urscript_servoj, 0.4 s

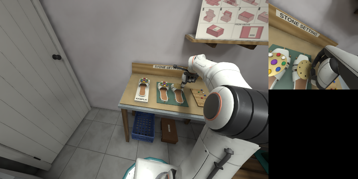R joints 11 12 91 -23 47 5, 704 -128 895, 0 0 -100, 92 -38 0, 0, tips 24 50 155, 27 77 157, 9 63 92, -14 60 82, -31 59 74. Torso joints 287. Base. Camera 25 171 1364, 76 14 -64, 18 -98 0
servoj([0.1864, 0.2130, 1.5934, -0.4071, 0.8272, 0.0956])
rq_move(255)
set_thumb([0.024, 0.050, 0.155])
set_index([0.027, 0.077, 0.157])
set_middle([0.009, 0.063, 0.092])
set_ring([-0.014, 0.060, 0.082])
set_little([-0.031, 0.059, 0.074])
set_torso([0.287])
set_base([0.000, 0.000, 0.0000])

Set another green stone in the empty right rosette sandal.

servoj([0.1864, 0.2119, 1.5895, -0.4080, 0.8329, 0.0926])
rq_move(254)
set_thumb([0.024, 0.048, 0.155])
set_index([0.026, 0.079, 0.157])
set_middle([0.009, 0.063, 0.091])
set_ring([-0.014, 0.060, 0.081])
set_little([-0.030, 0.059, 0.074])
